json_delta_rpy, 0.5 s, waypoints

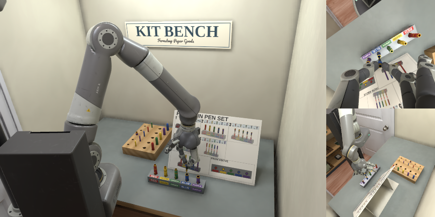R 303 -353 147, 6 5 -100, 76 64 8, 5, tips 0 -17 175, 30 107 171, 0 12 177, -30 95 176. Base. Camera -603 -364 875, 89 10 -45, 8 -100 -6

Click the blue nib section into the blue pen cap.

{"arm": {"position": {"x": 0.7, "y": 0.4, "z": -11.2}, "rotation": {"roll": -0.3, "pitch": 1.7, "yaw": 8.4}, "grip": 0.00, "thumb": {"thumb_x": 0.0, "thumb_y": 18.2, "thumb_z": -8.0}, "index": {"index_x": 0.0, "index_y": 2.0, "index_z": -1.0}, "middle": {"middle_x": 0.0, "middle_y": -27.0, "middle_z": -13.0}, "ring": {"ring_x": 0.0, "ring_y": 1.0, "ring_z": 0.0}}}
